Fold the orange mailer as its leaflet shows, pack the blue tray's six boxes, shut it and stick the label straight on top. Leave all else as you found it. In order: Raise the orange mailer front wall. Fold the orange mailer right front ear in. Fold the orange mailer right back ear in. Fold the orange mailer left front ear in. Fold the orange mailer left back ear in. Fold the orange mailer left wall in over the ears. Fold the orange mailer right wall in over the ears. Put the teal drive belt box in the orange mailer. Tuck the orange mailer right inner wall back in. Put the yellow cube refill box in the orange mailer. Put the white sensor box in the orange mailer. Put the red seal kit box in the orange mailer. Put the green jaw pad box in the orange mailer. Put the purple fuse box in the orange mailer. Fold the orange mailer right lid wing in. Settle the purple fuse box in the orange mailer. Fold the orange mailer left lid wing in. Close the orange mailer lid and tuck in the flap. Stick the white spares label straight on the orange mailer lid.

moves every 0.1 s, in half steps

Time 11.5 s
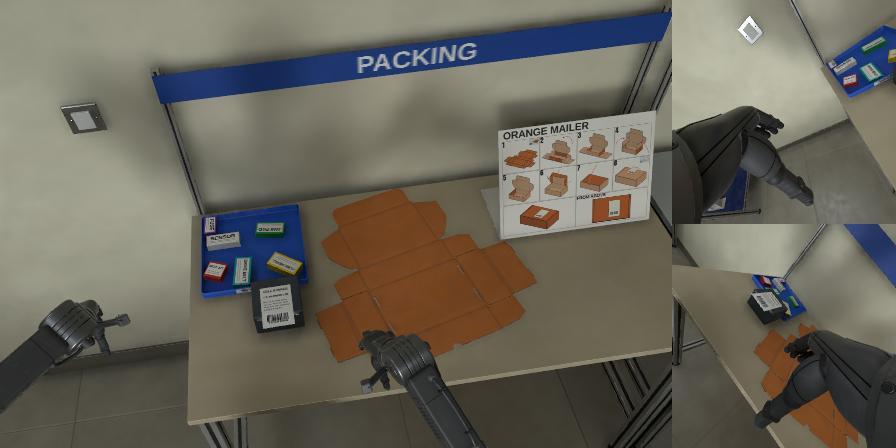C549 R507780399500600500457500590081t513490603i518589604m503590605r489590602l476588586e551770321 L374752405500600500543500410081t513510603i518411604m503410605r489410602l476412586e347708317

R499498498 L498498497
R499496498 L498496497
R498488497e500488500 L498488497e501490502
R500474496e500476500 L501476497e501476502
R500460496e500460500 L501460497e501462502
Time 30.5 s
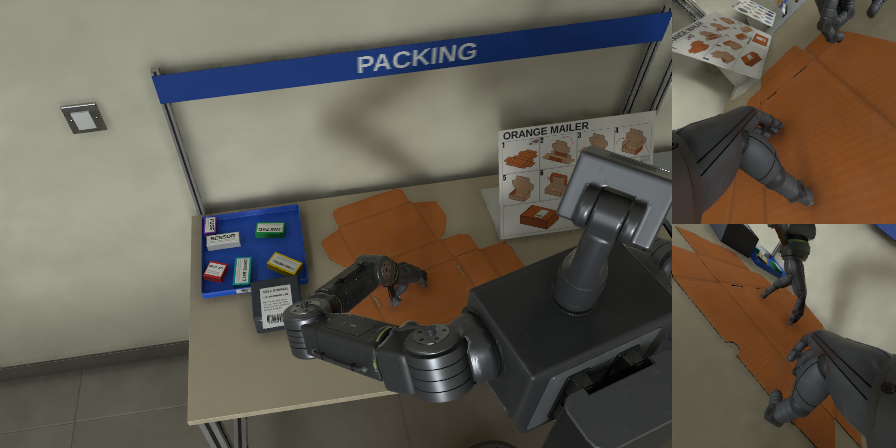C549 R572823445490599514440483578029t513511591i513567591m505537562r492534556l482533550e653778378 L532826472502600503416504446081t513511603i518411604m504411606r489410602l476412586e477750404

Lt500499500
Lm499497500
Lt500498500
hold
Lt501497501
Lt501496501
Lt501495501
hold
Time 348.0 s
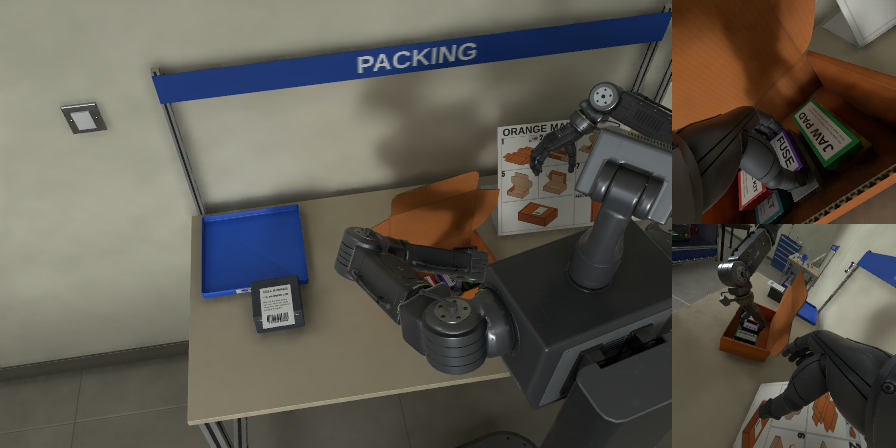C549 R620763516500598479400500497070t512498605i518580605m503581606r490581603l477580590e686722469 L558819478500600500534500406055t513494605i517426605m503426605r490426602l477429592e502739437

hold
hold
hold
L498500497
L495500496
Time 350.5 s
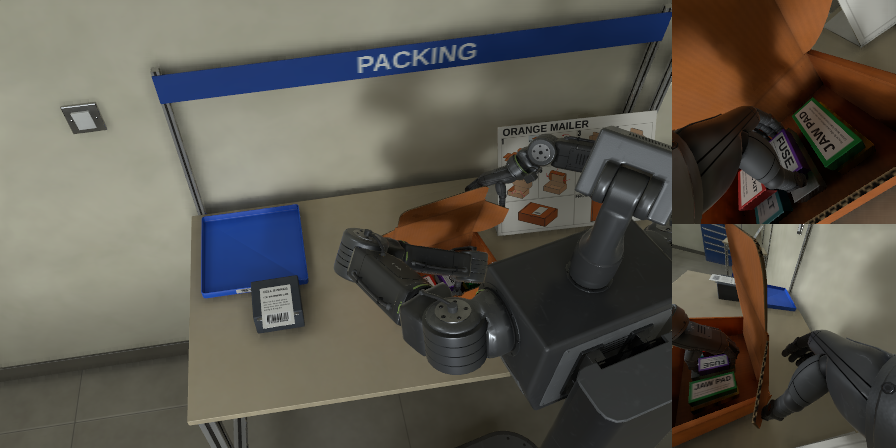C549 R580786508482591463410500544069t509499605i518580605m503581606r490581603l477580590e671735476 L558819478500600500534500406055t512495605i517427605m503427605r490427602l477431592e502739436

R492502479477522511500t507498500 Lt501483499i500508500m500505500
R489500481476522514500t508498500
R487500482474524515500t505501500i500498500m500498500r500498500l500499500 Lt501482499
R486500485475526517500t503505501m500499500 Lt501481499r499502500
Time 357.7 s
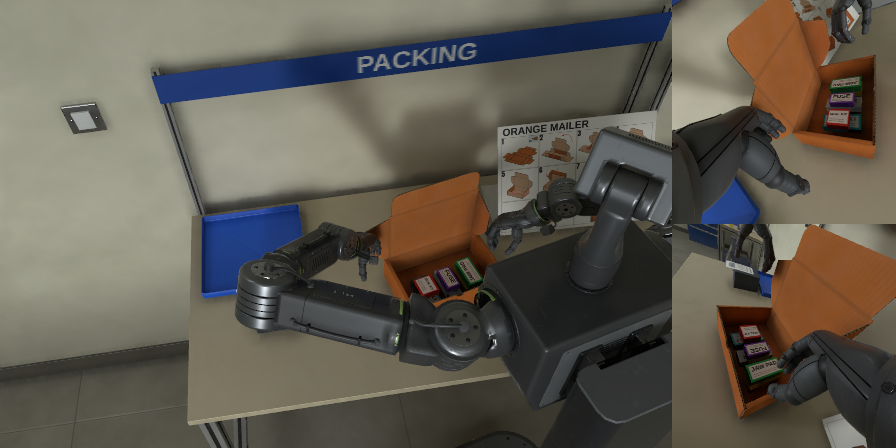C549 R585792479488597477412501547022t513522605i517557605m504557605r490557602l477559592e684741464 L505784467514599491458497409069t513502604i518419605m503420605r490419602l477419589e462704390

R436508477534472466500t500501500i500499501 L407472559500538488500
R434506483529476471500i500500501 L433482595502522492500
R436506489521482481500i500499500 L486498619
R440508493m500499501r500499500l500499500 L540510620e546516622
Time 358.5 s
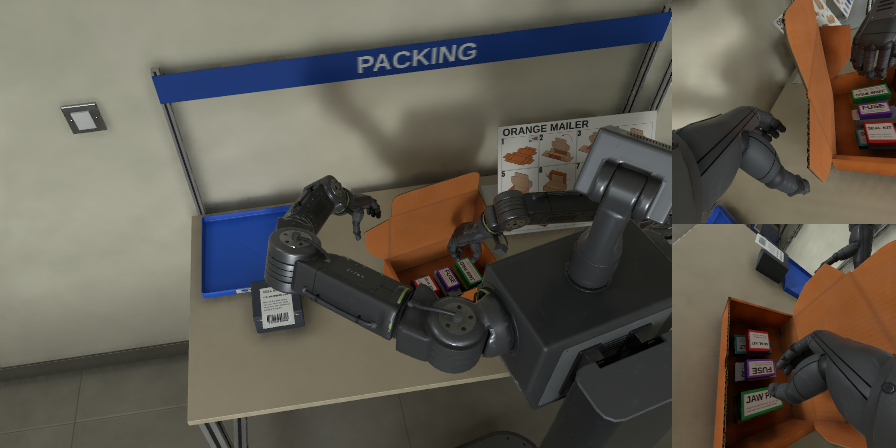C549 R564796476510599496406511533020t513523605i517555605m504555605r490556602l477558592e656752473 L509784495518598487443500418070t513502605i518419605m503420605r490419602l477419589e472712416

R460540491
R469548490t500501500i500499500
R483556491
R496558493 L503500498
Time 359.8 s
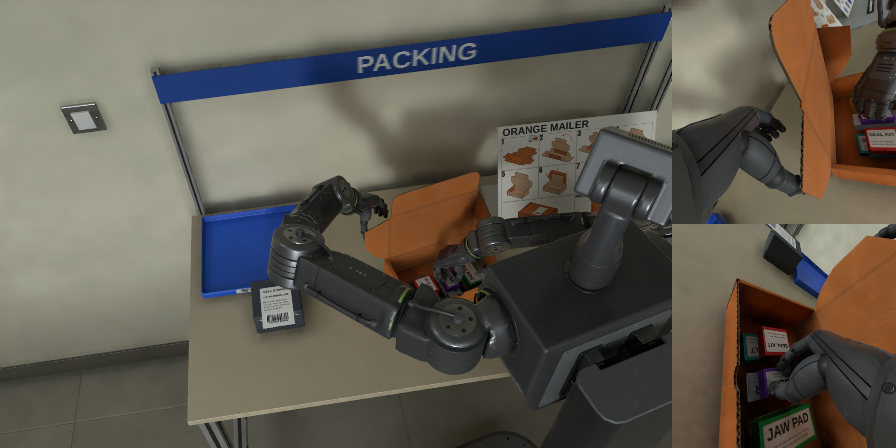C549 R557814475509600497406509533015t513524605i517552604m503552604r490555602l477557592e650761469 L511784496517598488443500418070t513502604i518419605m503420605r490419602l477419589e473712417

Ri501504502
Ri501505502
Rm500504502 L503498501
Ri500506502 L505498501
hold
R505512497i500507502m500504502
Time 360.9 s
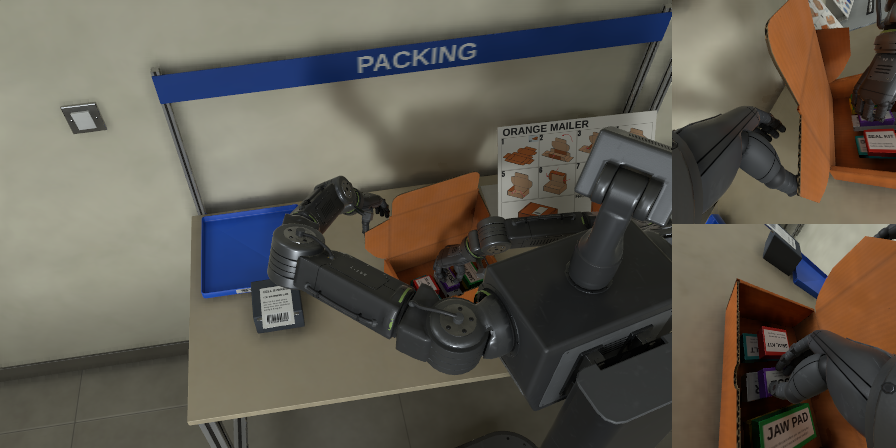C549 R557814475509600497406509533016t513524605i517553605m503554605r490555602l477557592e650761469 L512784495517598488443500418069t513501604i518419605m503420605r490419602l477419589e473712417

Ri501509502 L516506449491482484500t500501500
L517506450488478479500
Rm500505502 L516506463488478479500
Ri501510502 L516506472488480479500
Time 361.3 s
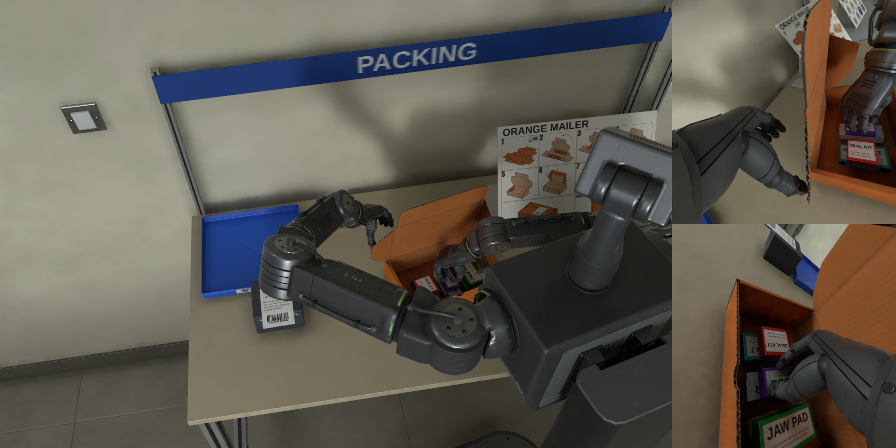C549 R557814474509600497406509533017t513524605i518553605m503554605r490555602l477557592e650761469 L515785487529595485453501412069t509501604i518419605m503420605r490419602l477419589e470712411

L516506477490480478500t505502500
L518504483489478477500t506502500
L519502489489478474500t507502500e495514487
Ri500511502 L519502493491476473500t507502500
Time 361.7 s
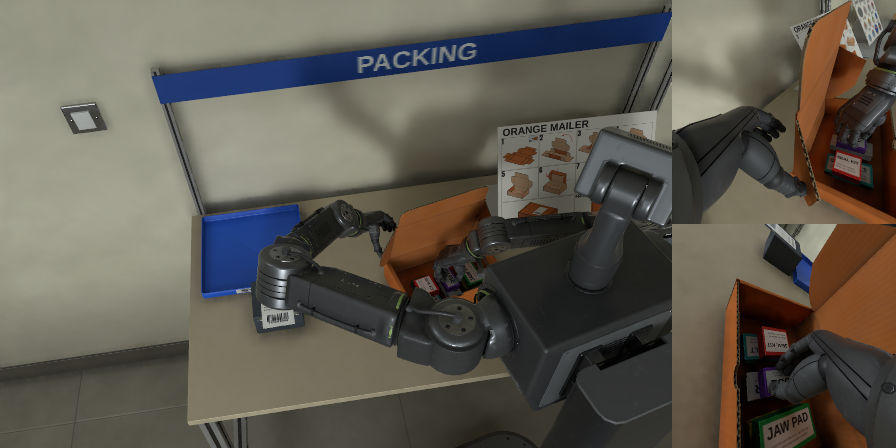C549 R557814474509600497406509533017t513524605i518553605m503554605r490555602l477557592e650761469 L518786484544588484465500406070t509502604i518419605m503420605r490419602l477419589e468714408

L519502496491476473500t505498500i500503500m500502500r500503500l500502501
L520502498493474472500t503492501i500505500m500503500
Rm500505501 L518500499494474469500t503481501i500510501m500506501r500505500l500503501e494542478
Ri500511501 L519500501494472466500t503468497i500516500m500510500r500503500e494552469
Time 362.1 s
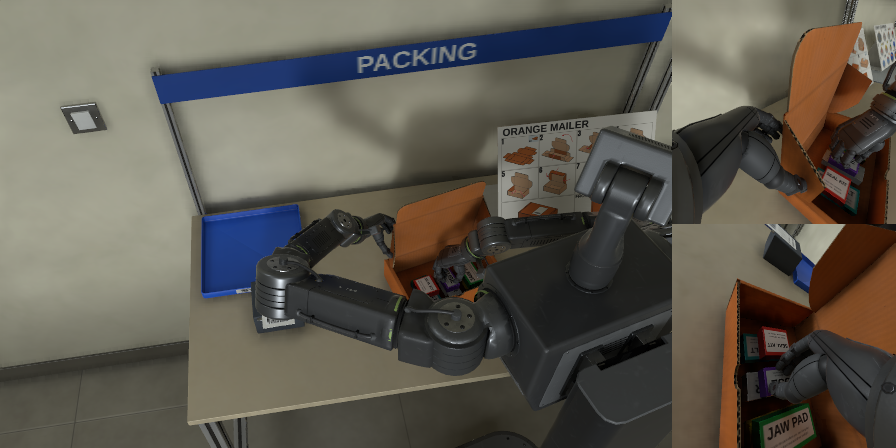C549 R557814474509600497406509533018t513524605i518554605m503555605r490555602l477557592e650760469 L522786483560579487479500402060t511496605i518425605m503423605r490422602l477421590e467719405

Ri500511501 L519502501494472466500t503466494i499517499m500511499r500504500l500503501e496556470
L516502504496476470500t501508499i500497499m501500500e499552470
Rm501503502 L513500506498480476500t502516501i501498500m500500501r500506500l500506501e502550476
L511500507500484479500t502521501i501495500m500498501r500503500l500503501
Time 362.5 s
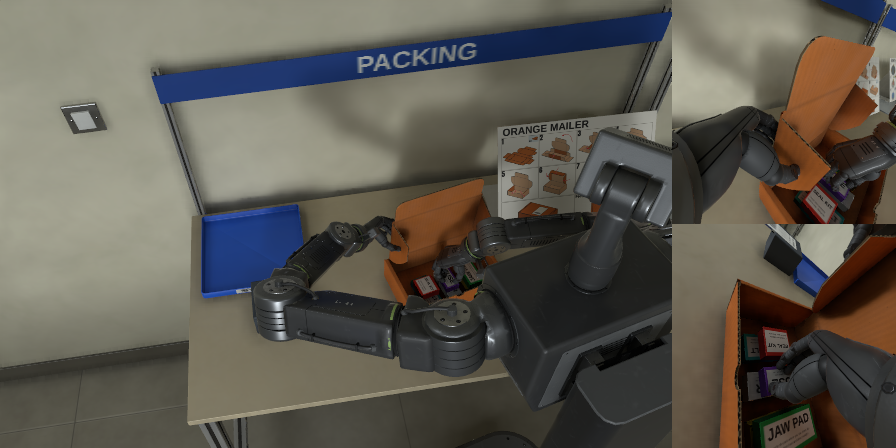C549 R557814474509600497406509533018t513524605i518554605m503556604r490555602l477557592e650761469 L525786484575566495494500400046t511488604i517430605m504429605r490427602l477425592e467728399

L508500509501484481500t503510500i500501500m500502500r500504500l500502500
Rm500502503 L508502509501486481500l500502500
Ri501510503 L508502509501486481500t503502500i500503500m500503500r500502500e508538486
L510502508501486481500t502494501m500501500r500505500l500506500e510544482
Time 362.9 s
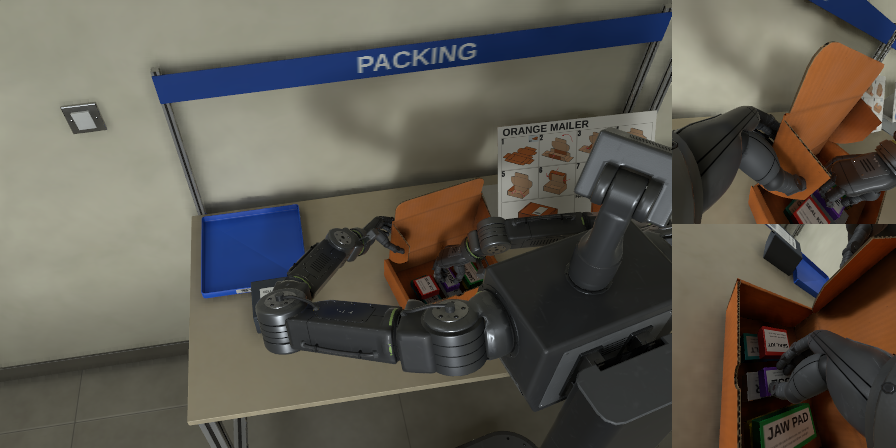C549 R557814474509600497406509533018t513524605i517554605m504554605r490555602l477557592e650761469 L526785486582557502502500400054t511498604i518431605m504431605r490431602l477429592e467734397

L508500507502486483500t502489501i500503500m500501500r500505500e509542481
L508500507502488487500t502489501i500503500m500501500r500504500e508534486
L506500506502490492500t502491500i500503500m500502500r500503500l500502500
Rm499503502 L502500508501492495500t501493499i500503499m500503499r500503500l500503500
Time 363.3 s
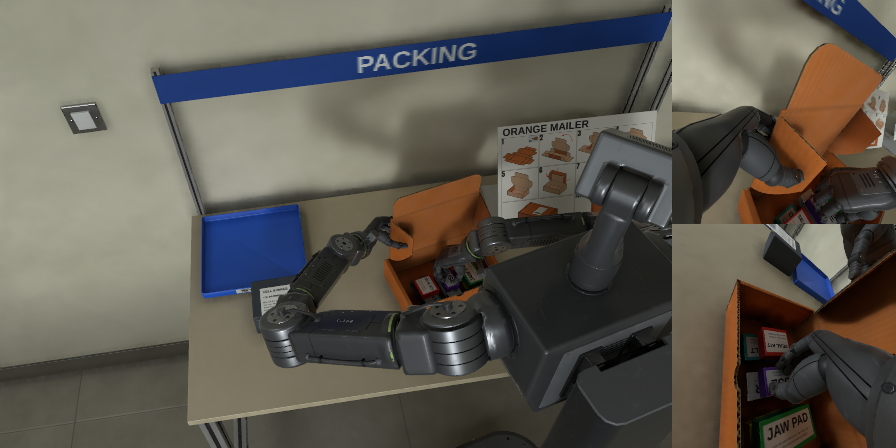C549 R557814474509600497406509533018t513524605i518555606m504555606r490555602l477557592e650761469 L527785487586550508510500400043t512489605i518434605m503433605r490436602l477434592e469740394

Ri501510501 L501500506500494496500t501493499i500504499m500504499r500504500l500504500
L501502506500496496500t501494499i500504500m500505500r500505500l500504500
L501502506500496496500i500504500l500504500
L501500506501494495500t500494499i500504500m500503500r500503500l500503500
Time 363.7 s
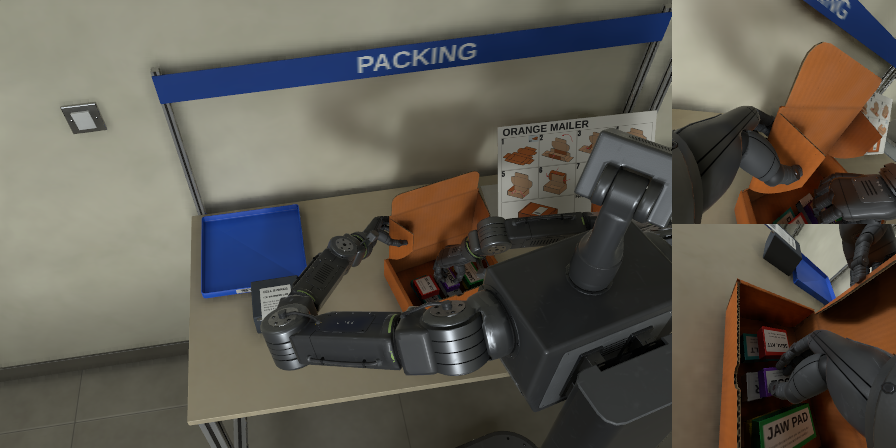C549 R557814474509600497406509533018t513524605i518555605m503554606r490555602l477557592e650761469 L527785488588547511512500401035t513485604i518437605m504438605r490441602l477439592e469741394

L501500506i500504500m500503500r500503500l500503500
L501500506501494497500t500493500i500504500
Rm499504502 L500500507501494497500t500493500i500505500m500503500r500503500l500502500
Rm500504501 L501498506500494496500t500491498i500505499m500503499l500502500
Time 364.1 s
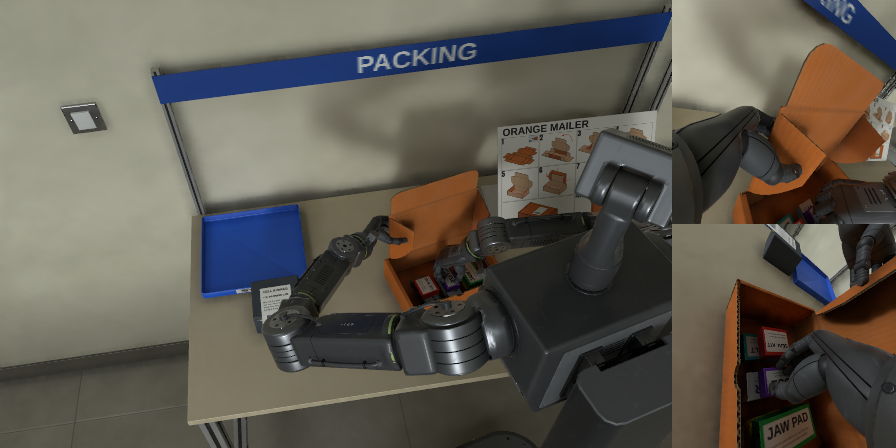C549 R557814474509600497406509533018t513524605i518555605m503554606r490555602l477557592e650761469 L527785489588545514516500401030t513483604i518440605m504441605r490443602l477442592e470743393

L500498507501496495500t500489498i500506499m500504499r500503500l500503500e507516496
Ri501508501 L500498507501496495500t500488498i500507499r500503500l500503500
L499500505501496495500i500507499m500503500r500503500
L500500504501494497500t501489498i500508499m500504500r500503500l500502500
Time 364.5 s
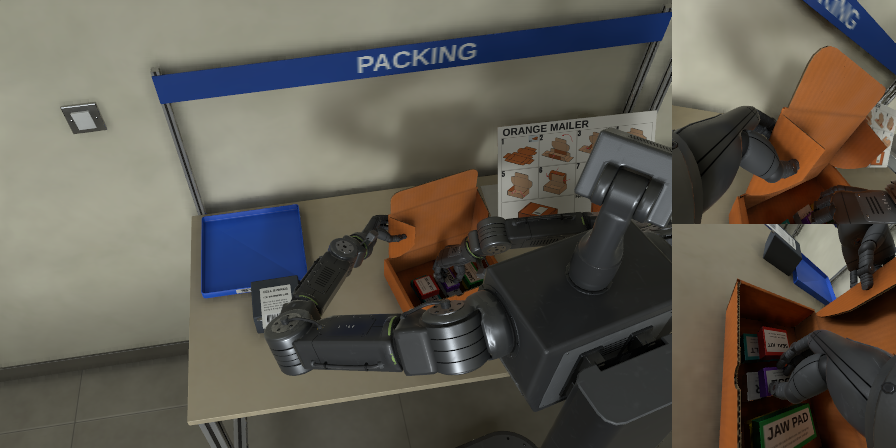C549 R557814474509600497406509533018t513524605i518556605m503554605r490555602l477557592e650761469 L527785490589542517519500402020t513477604i518444605m504444604r490447602l477445592e471745393

Ri501507502 L499500503501494497500t501489497i500509498m500505500r500503500l500503500
L499498503t501487496i500509497m500505499r500503500l500503500
Rm499504502 Lt500487496i500510497m500505499r500504500l500504500
Lt500488496i499510497m500505498
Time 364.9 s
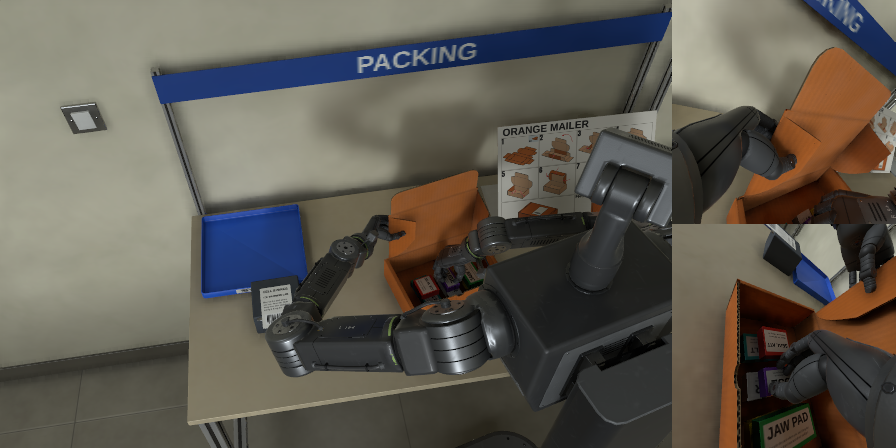C549 R557814474509600497406509533018t513524605i518556605m503555605r490555602l477557592e650761469 L527785491589541519521500402008t513470602i518449604m503449604r490450603l477449592e471746393

Ri501506502 Lt501490497
Lt501490497i499509497m500505499r500502500l500502500
Rm500503501 Lt501488496i500510497l500502500
Ri500506501 Lt501486494i500511496m500505498r500503499l500502500
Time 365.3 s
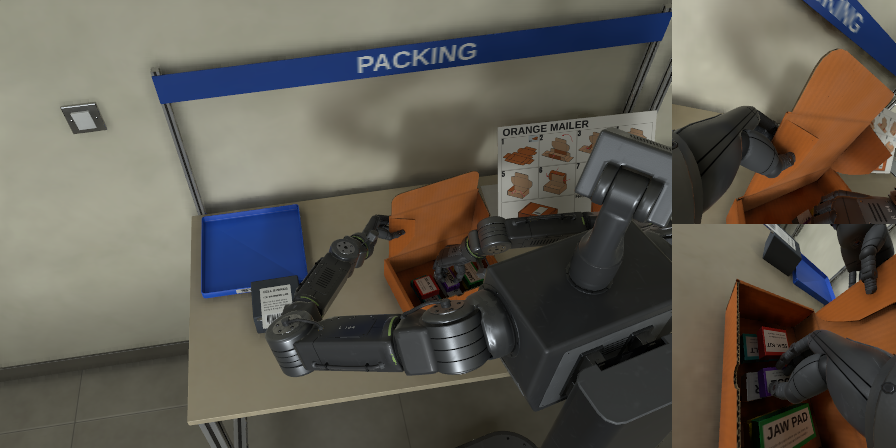C549 R557814474508600497406509533018t513524605i518555606m503555606r490555602l477557592e650761469 L527785491589541519521500402003t513468602i517452604m503452604r489453603l477452592e471746393

Lt502484494i500512496m500506498r500504499l500503500
Lt502483493i500513495m501507498r501505498
Lt502481492i499514495
Lt502479490i499515494m501508497l500502500
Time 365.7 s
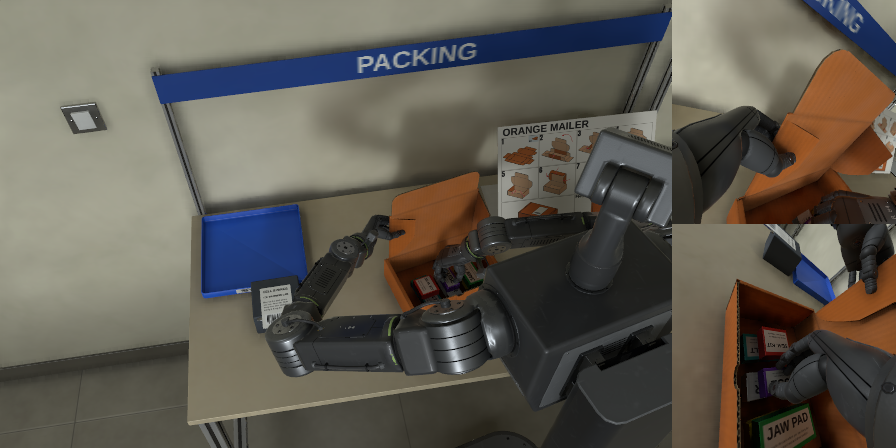C549 R557814474508600497406509533018t513524605i518555606m503555605r490555602l477557592e650761469 L526785491589541519521500402002t513468603i518453605m504453605r490454602l477454592e471746393

Rm500502501 Lt502479491l500502500
Ri500506501 L501500497500502500500t501483493i500511495m500506497r500503499
L500500496499504503500t500489496i498507497m500504498r500501499
Rm501502501 L501498495t500496499i499502500m500501500r500501500l500499500
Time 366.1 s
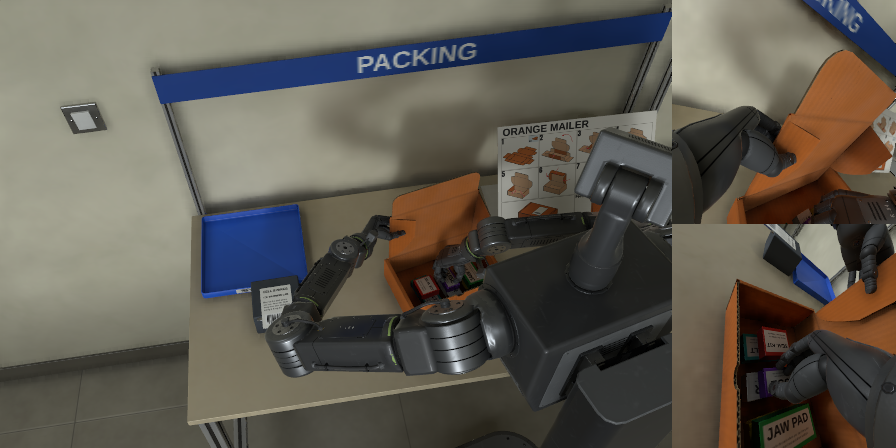C549 R557814474509600497406509533018t513524605i518555605m503555605r490555602l477557592e650761469 L526785491589541519520500402003t513469603i519453605m504454605r490454602l477456592e471746393

L500498496499504505500t500499500i500499500m500499500r500499500
Ri500505501 L500500493499506505500t500500499m500499500r500499500l500498500
Lt500498499i500501499m500501499r500501500l500499500
L501500495500506504500t500499499i500501499m500501499r501500500l500499500
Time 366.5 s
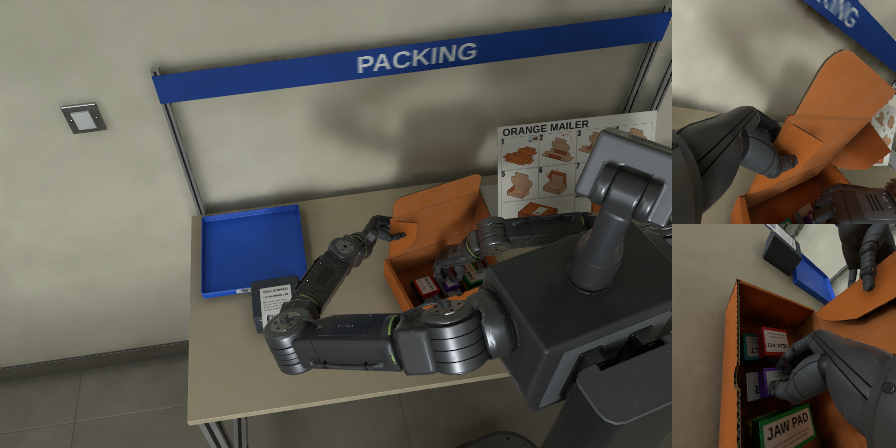C549 R557814474509600497406509533018t513524605i518555605m504555605r490555602l477557592e650761469 L526785490589544516517500402008t513472604i519451605m504451605r490453603l477454592e470744393

Rm500502501 L501500495500506504500t500501499i500498499m500498499r500497499l500497500
L501500495499506505500t499508500i500490500m500490500r500489500l500491500
Ri501505502 L500498493t499503500i499495500m500494500r500493499l500492500
Rm499502501 L501498495499504503500t499508500i499491500m500490500r500490500l499488500
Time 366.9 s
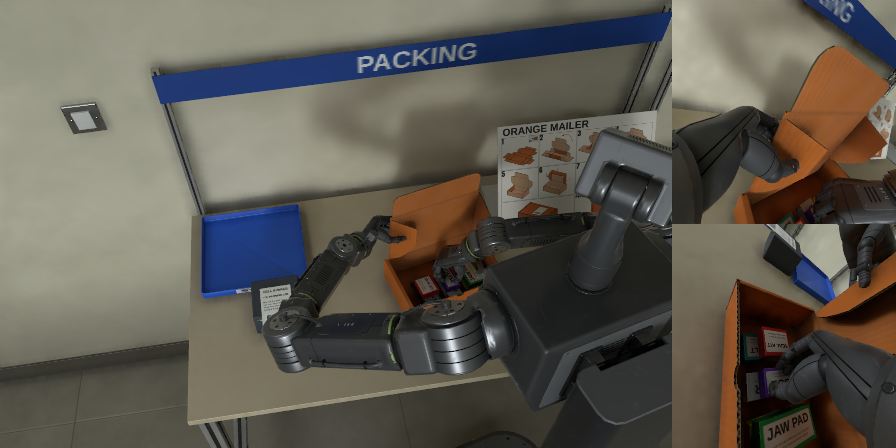C549 R557814474509600497406509533018t513524605i518555605m504555605r490555602l477557592e650761469 L526785489588546513514500401021t512478604i519444605m504444605r490445602l477447592e470743393

L504498495499504503500i499497500m499496500r500496500l500493500
L504500495500506504500t500512500i499493500m499493500r500492500l500490500
L504500495499506505500t501508500i500497500m500498500r500496500l500494500
Rm500501501 L504500495499506505500t501510500i500494500m500494500r500493500l500492500
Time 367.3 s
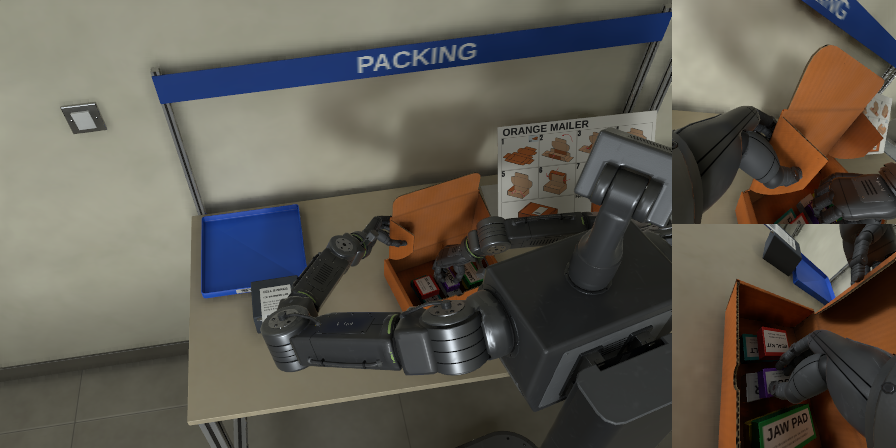C549 R557814474509600497406509533018t513524605i518554606m503555605r490555602l477557592e650761469 L527785488587548510511500401039t512488604i518437605m503437605r490437602l477436592e469742393

L502498496499506505500t501506500i500497500m500496500r500496500l500496500
L500498496501508509500t501507500i500495500m500494500r500495500l500495500
L497498495501510513500t501505500i500496500r500496500l500496500
L494498494498512517500t501505500i500495500m500496500r500496500l500496500
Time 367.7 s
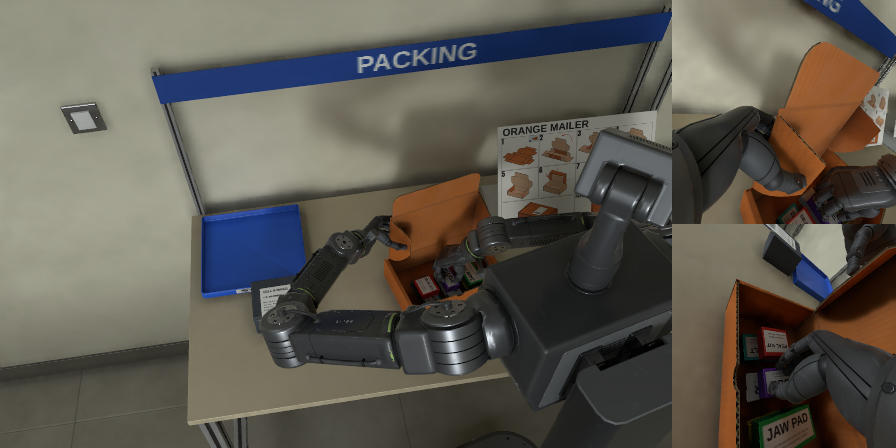C549 R557814475509600497406509533018t513524605i518554606m503555605r490555602l477557592e650761469 L526785487585552506507501400052t513497604i518432605m503431605r490431602l477429592e469740394

Ri500506501 L494496494499514519500t501502500i500495500m500496500r500495500l500496499
L494496494499514519500t500499500m500496500l501498500
L496498493499514519500t500499501i500496500m500495500r500495500l501498500
L496498493499514519500l500498500
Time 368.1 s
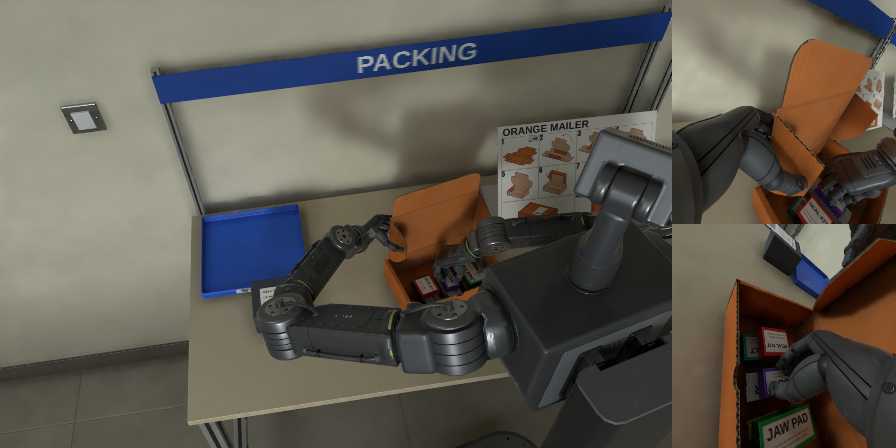C549 R557814474509600497406509533018t513524605i518554605m503555605r490555602l477557592e650761469 L525785486579562499498501400059t513498604i518427605m503427605r490426602l477425592e468735396

R506510499499502498500t500498500i500509501m501503501r500502500l500502500 L495498496500516521500t500501500i500497500m500497500l499497499
R507494496502506503500t500497500m501504501 L490496499502520524500t500502500i500496500m500497500r500497500l499496498
R509474495507512512500t500498500i500509501e522498494 L487494501503524529500t500503500m500497500r500497500l500496499
R509454495516518523500t500496500i500510500m500506500r500504500l500503500 L485494502505526532500t500503500i500496500m500496500r500495500l500496498
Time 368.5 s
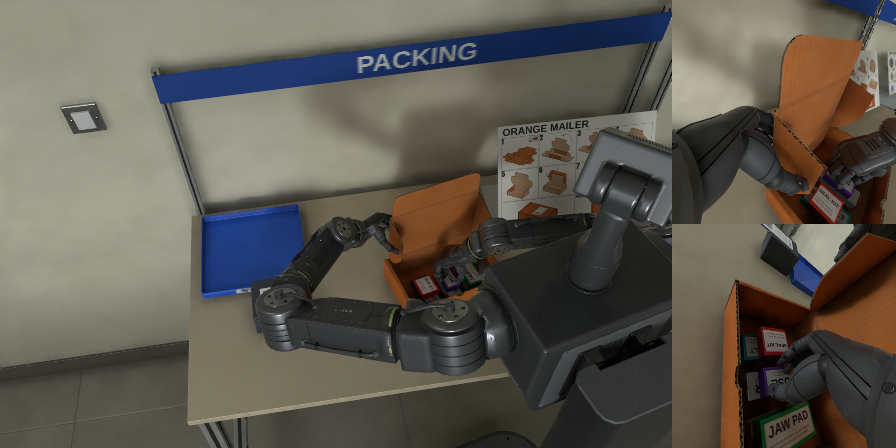C549 R557813474506600498407506536025t513522605i518562606m504558606r490557602l477559592e652761468 L523785485569572491487500401065t513500604i518422605m503423605r490422602l477421590e467732399

R509444495521524532500t500498499i500499499m500502499r500502500 L487494501505526532500t500502500l500498499
R508444498524528537500t500495500i500499499m499503499r500505500l500505500 L493496500504518523500m500498500
R504446502523532540500t500497500i500498500r500503500 L496496498503510512500l500501501
R500448512525532539500t500494500i500503500m500504500r500506500l500505499
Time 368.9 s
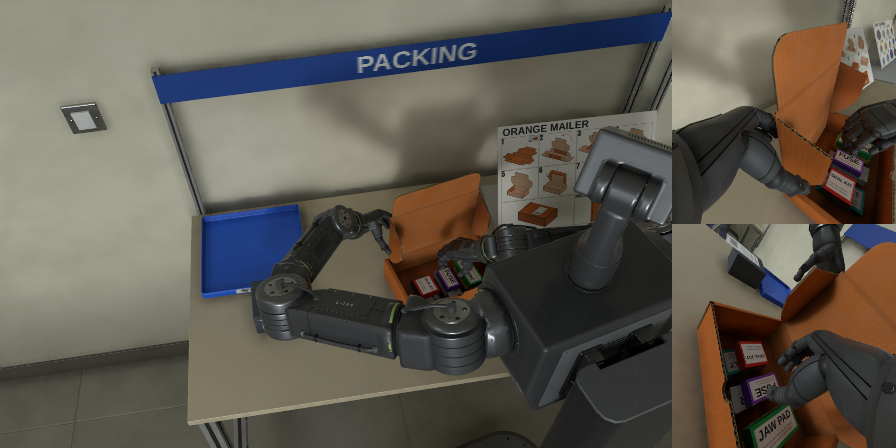C549 R558803475486598512415482550032t513518605i518562605m503562605r490562602l477564592e659764462 L520785485556582486475500403070t513502604i518420605m503420605r490419602l477419589e467728401

R496452516525532539500t500497500i500501500m500502500r500503500l500502499 Ll500499500
R493458523525530539500t500494500i500505500m500505500r500505500l500505500
R490460522525530539500t500498500i500502500m500502500r500502500l500502500 L502500499
R486456513529528534500t500494500i500506500m500506500r500506500l500506500
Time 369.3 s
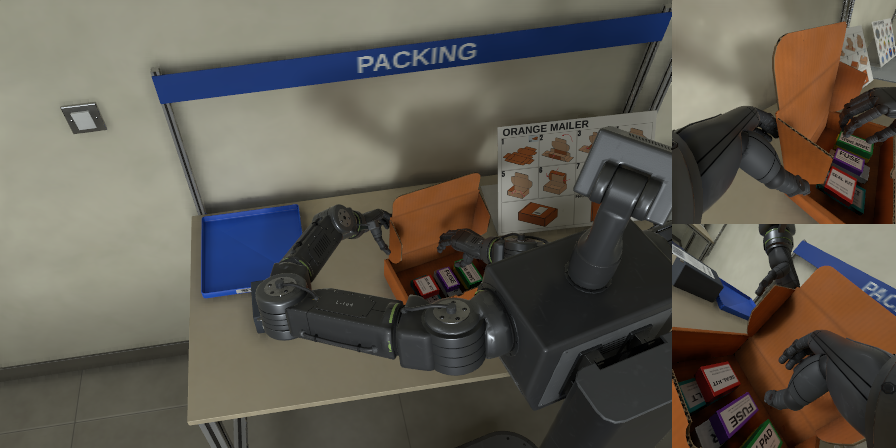C549 R556795479468590530433456560041t513513605i518566605m503566605r490567602l477568592e661770453 L520785485556582485474500403070t513502604i518420605m503420605r490419602l477419589e467728401

R482452501533528529500t500498500i500502500m500502500r500502500l500502500e473542451
R480448493536526525500t500494500i500506500m500506500r500506500l501504500
R478446490535526524500t500498500i500502500m500502500r500502500l500501500
R478444490535526524500t500493500i500506500m500506500r500506500l500506499
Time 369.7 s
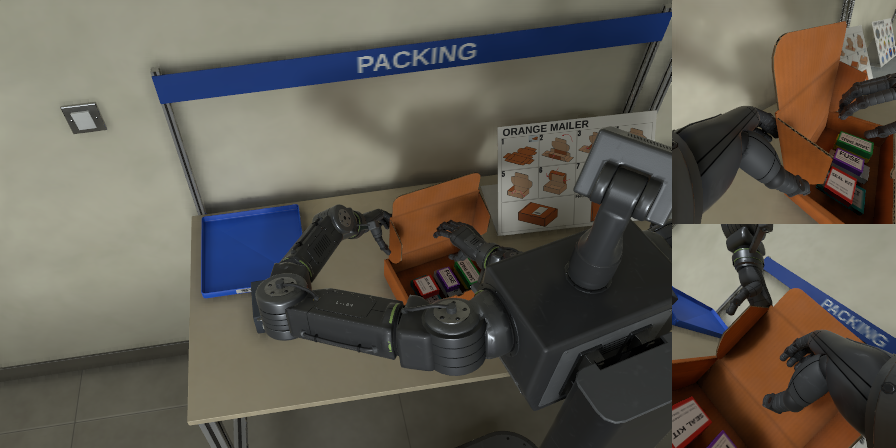C549 R552786480461576552451435558051t513508605i518571605m503571605r490572602l477573592e656777445 L520785485556582485474500403070t513502604i518420605m503420605r490419602l477419589e467728402

R476444491536526523500t500497500i500502500m500502500r500502500l500503500
R478444494536526523500t500493500i500506500m500507500r500506500l500504499
R479442496536524523500t500497500i500502500m500503500r500503500
R480440502536524523500t500494500i500506500m500507500r500507500l500505498e446512487
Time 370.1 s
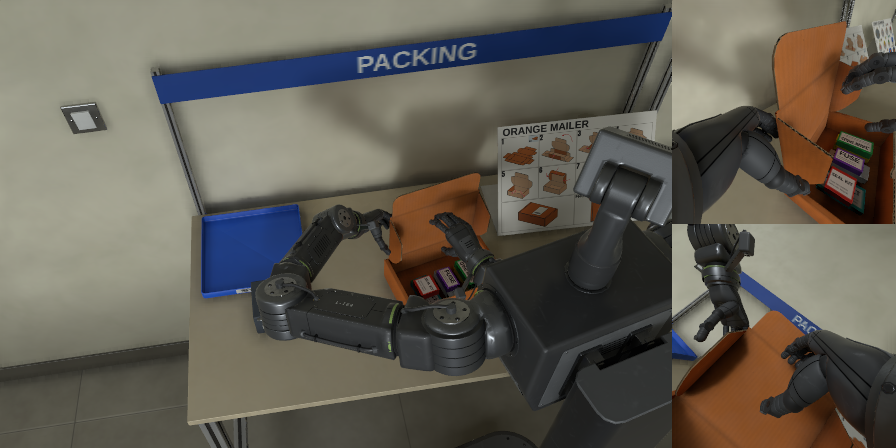C549 R548775479462557573469418548062t513502605i518577606m503577605r490577603l477577591e647783438 L520785485556582485475500403070t513502604i518420605m503420605r490419602l477419589e467728402

R482438506534524522500t500497500i500503500m500503500r500503500l500504498e444510487
R485438511530522520500t500494500i500507500m500506500r500506500l500506497e448508491
R490438515523518516500t500497500i500503500m500503500r500503500l500503499
R488446528516510512500t500494499i500505499m500506500r500506500l500504498
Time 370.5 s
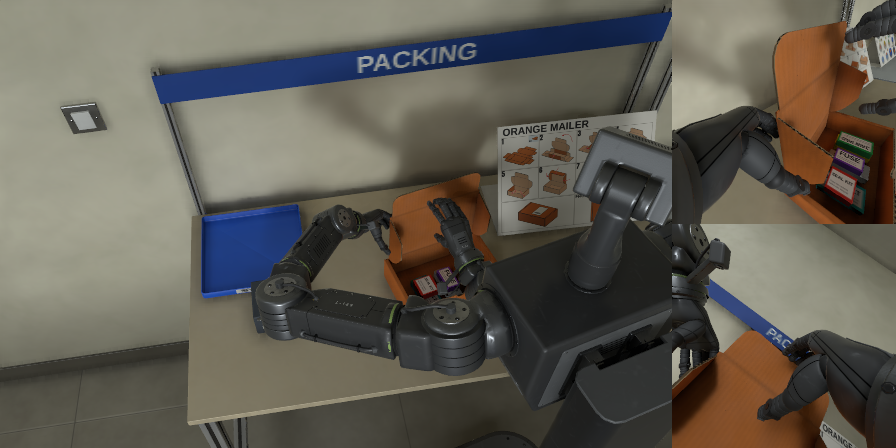C549 R545764481467538586485408535075t512496605i518583606m503583605r489583603l477583588e638784436 L520785485556582485475500403070t513502604i518420605m503420605r490419602l477419589e468728402

R486460540t500497500m500504500r500503500
R482478552t500494499i500506499m500506500r500506499l500504498
R481494555
R488500539
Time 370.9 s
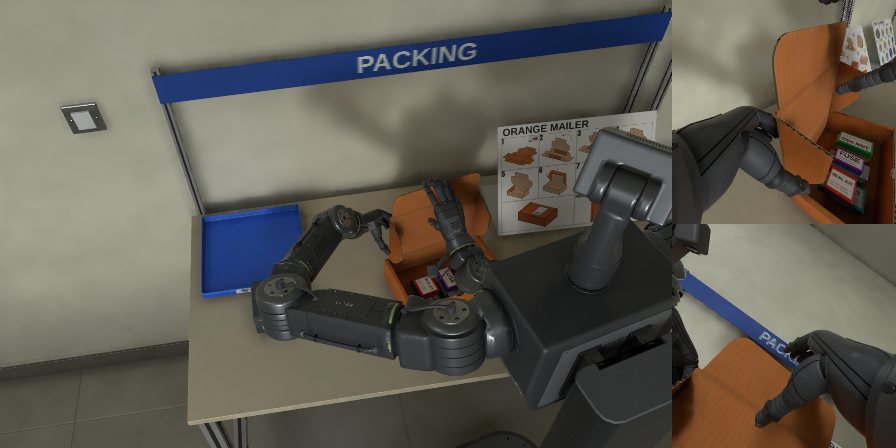C549 R541759490467534588488406532081t512490603i518589604m503589605r489589602l477587586e633782440 L520785485556582485475500403070t513502604i518420605m503420605r490419602l477419589e467728402

R497500518r500501500
R502498503500500500500
hold
hold
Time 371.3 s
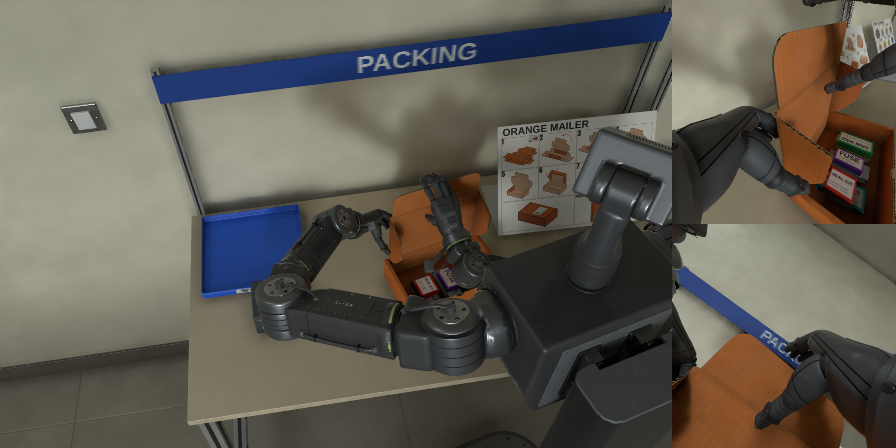C549 R541759493467534588488406532081t512489603i518590604m503590605r489590602l477588586e632782441 L520785485556582485475500403070t513502604i518420605m503420605r490419602l477419589e467728401

hold
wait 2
R505498497 L506500499
hold
hold
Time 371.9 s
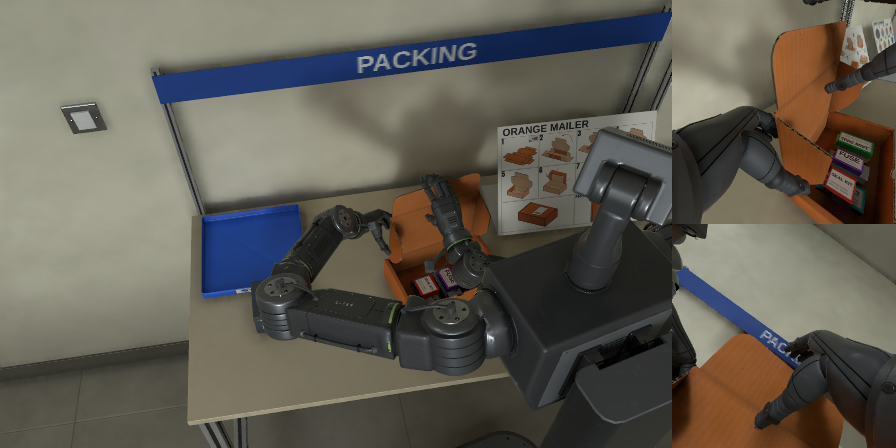C549 R541759492467534588488406532081t512489603i518590604m503590605r489590602l477588586e633782441 L520785485556582485475500403070t513502604i518420605m503420605r490419602l477419589e468729402

hold
L502498499
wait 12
R500516504
R501530509
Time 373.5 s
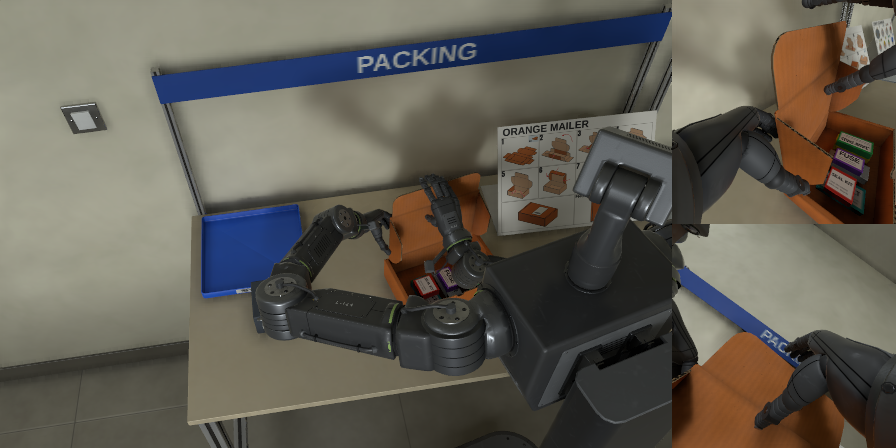C549 R541761493467534588488406532081t512489603i518590604m503590605r489590602l477588586e633782441 L520785485556582485475500403070t513502604i518420605m503420605r490419602l477419589e468729402

R501536509
R503528501
R507516484
R514508469e513504490
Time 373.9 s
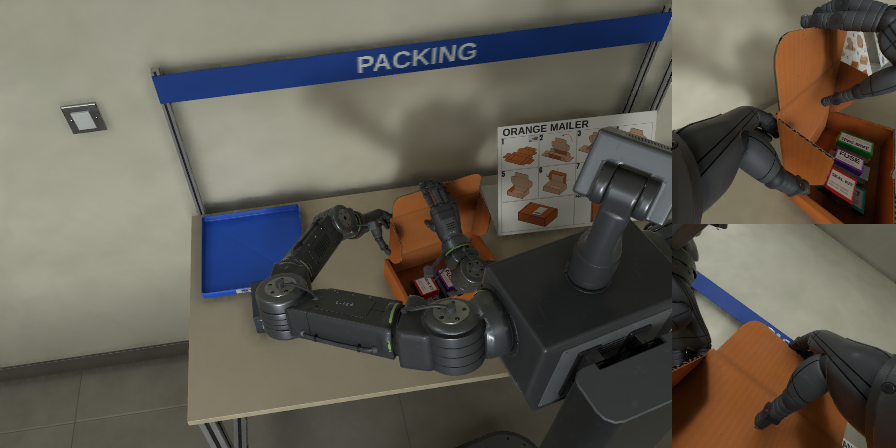C549 R541765492467534588488406532081t512489603i518593603m503590605r489590602l477588586e633782441 L520785485556582485475500403070t513502604i518420605m503420605r490419602l477419589e468729402

R516508460502500499500i500496502
R517510462503500501500i500495502
R515512466505500501500i500493503
R514514469505500501500i500491503
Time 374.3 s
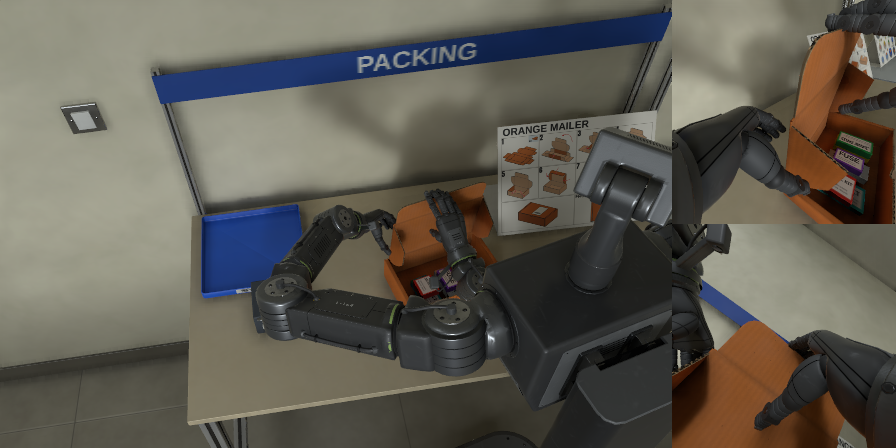C549 R543766486467532589489405530081t512489603i518594602m503590605r489591602l477588586e636783438 L520785485556582486475500403070t513502604i518420605m503420605r490419602l477419589e468729402

R512518470505500501500i499490504
R512520472506500503500i499489504e509508476
R511522475506500503500i500488504r500498501e509510472
R511526475508500502500i500486505e508510470
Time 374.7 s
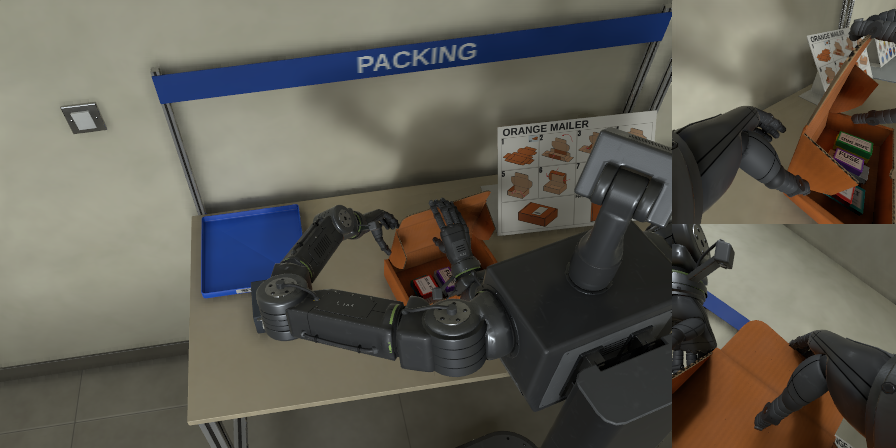C549 R545768481466527590491404525081t512489603i518595601m503590605r489593601l477588586e638785434 L520785485556582486475500403070t513502604i518420605m503420605r490419602l477419589e468729402

R509532481i500484505
R508538486505502501500i500483506r500496501
R507542489505502501500i500481506r500494502
R506544490505500501500i499478507m500498500e503504482
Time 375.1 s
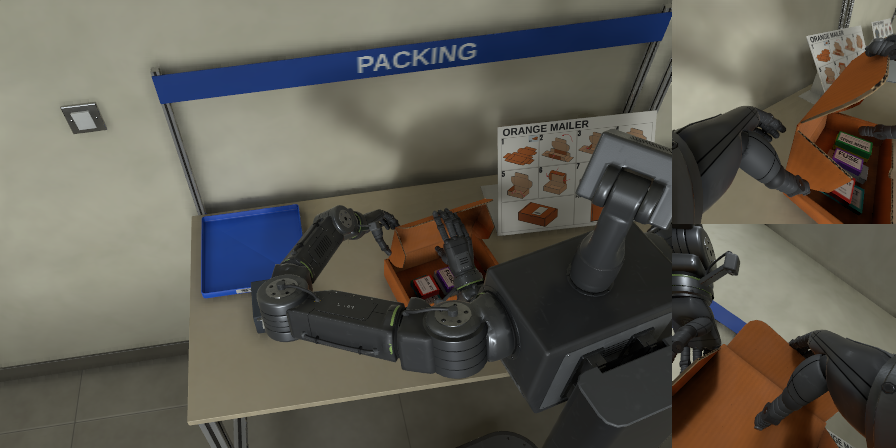C549 R547773477467521592493402520081t512489603i518593602m503590605r489591602l477588586e639785431 L521785485556582486475500403070t513502604i518420605m503420605r490419602l477419589e468729402

R504544495504500500500i499478507r501493502e501506474
R504540495503500501500i499483504r500498500e499504478
R505538493504500502500r500502499e496504486
R507536492i500492501e497504483 L504496495t500501500i500499500m500498500r500499500l500499499
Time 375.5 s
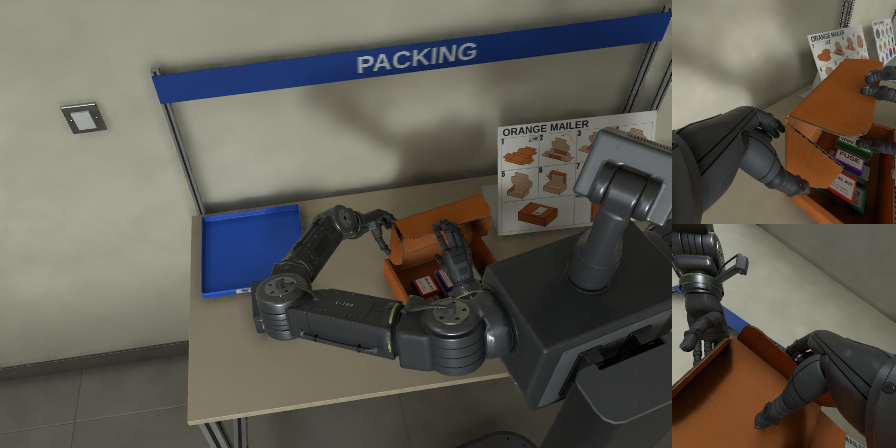C549 R547780476466518592494402517081t512489603i517580607m503589605r490588602l477588586e639786428 L520785485556582485475500403070t513502604i518420605m503420605r490419602l477418589e468729402

R508532490499500498500i500496501e501504481 L511498487499500494500
R511528491494500497500i500498500r500501500 L517498478497500488500t500502500i500498500m500498500r500498500l500498499
R513526490491500496500i500498500 L522500471494500482500
R515526489488500495500i500497500 L526500469494502482500
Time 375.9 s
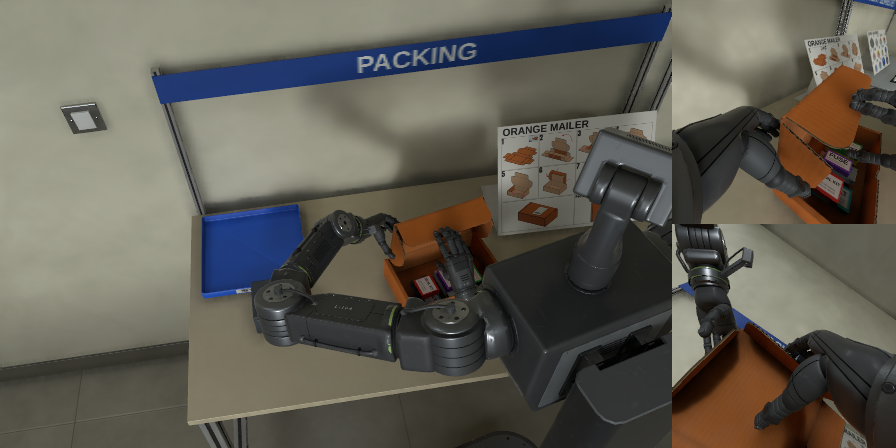C549 R548784474466521592493402520081t513489603i518586605m503589605r489590602l477588586e640787425 L523785482562577484475500403074t513504604i518417605m503417605r490417602l477418589e467730400

R516526479484500493500i500497500 L521502469500506493500
R520528470480500493500i499495501 L516504472506510503500
R520526463479500492500i498493502 L512506472511512510500
R521528460477502493500i498491502 L510506473513514514500
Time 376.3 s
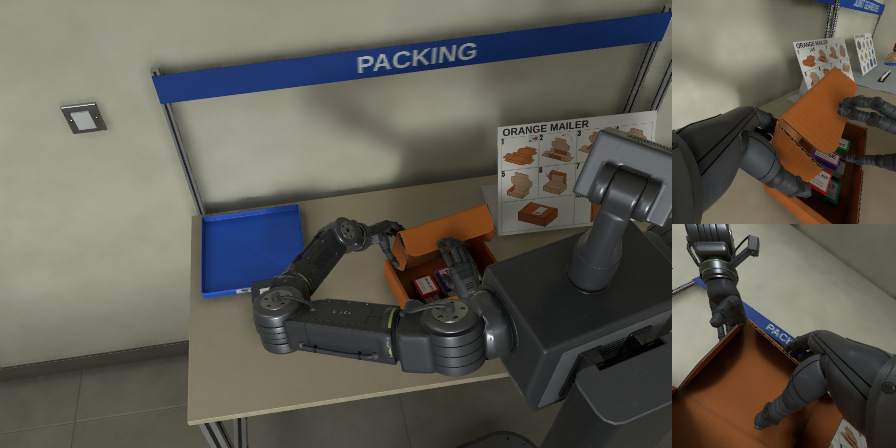C549 R551789469467533589488405530081t513489603i519588604m503590605r489590602l477588586e643787420 L525786477560579483469503405074t513504604i518417605m503417605r490417602l477418589e466731396

R519530461477502493500i497490502 L508508474514518515500
R517532462477502493500i497489502 L507510477515524517500
R517534465477500493500i498489502 L506512478515526517500e499498498
R515534466479500492500 L507512480515526517500e498494501
